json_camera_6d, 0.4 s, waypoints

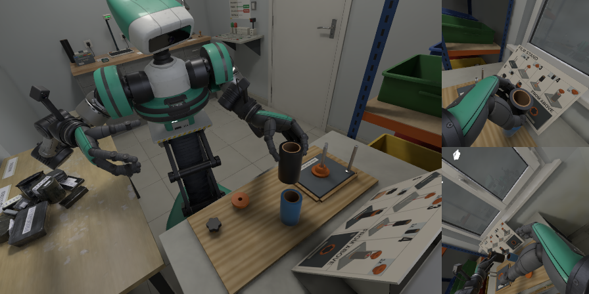R -194 -13 471, 98 -13 16, 20 75 -63, 96, tips 15 -12 123, 21 106 124, 4 106 125, -13 107 122, -28 104 102. L 173 16 530, 21 94 -28, -98 21 -6, 51, tips 15 -13 124, 21 -79 125, 4 -79 125, -12 -74 122, -28 -75 109. Camera 591, -13 -79 -60
{"right": {"position": [-0.194, -0.013, 0.471], "rotation": [0.036, -0.648, -0.761, 0.201, 0.750, -0.630], "gripper": 0.096, "thumb": [0.015, -0.012, 0.123], "index": [0.021, 0.106, 0.124], "middle": [0.004, 0.106, 0.125], "ring": [-0.013, 0.107, 0.122], "little": [-0.028, 0.104, 0.102]}, "left": {"position": [0.173, 0.016, 0.530], "rotation": [0.001, -0.284, -0.959, -0.977, 0.205, -0.061], "gripper": 0.051, "thumb": [0.015, -0.013, 0.124], "index": [0.021, -0.079, 0.125], "middle": [0.004, -0.079, 0.125], "ring": [-0.012, -0.074, 0.122], "little": [-0.028, -0.075, 0.109]}}

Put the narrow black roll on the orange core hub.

{"right": {"position": [-0.194, -0.013, 0.471], "rotation": [0.036, -0.648, -0.761, 0.200, 0.750, -0.630], "gripper": 0.096, "thumb": [0.015, -0.012, 0.123], "index": [0.021, 0.106, 0.124], "middle": [0.004, 0.106, 0.125], "ring": [-0.013, 0.107, 0.122], "little": [-0.028, 0.104, 0.102]}, "left": {"position": [0.295, -0.078, 0.595], "rotation": [0.086, -0.305, -0.949, -0.942, 0.286, -0.177], "gripper": 0.036, "thumb": [0.016, -0.031, 0.122], "index": [0.021, -0.069, 0.124], "middle": [0.004, -0.073, 0.124], "ring": [-0.012, -0.073, 0.121], "little": [-0.027, -0.075, 0.109]}}
